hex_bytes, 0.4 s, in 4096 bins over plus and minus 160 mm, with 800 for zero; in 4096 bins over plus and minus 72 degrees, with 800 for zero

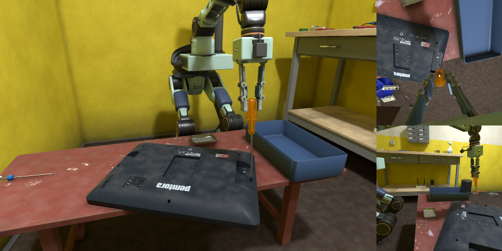R 183 183 656, 2 99 -16, 97 2 25, 32. Camera 443, 0 36 93, 100 1 0

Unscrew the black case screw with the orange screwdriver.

7D1781804805802292FFF
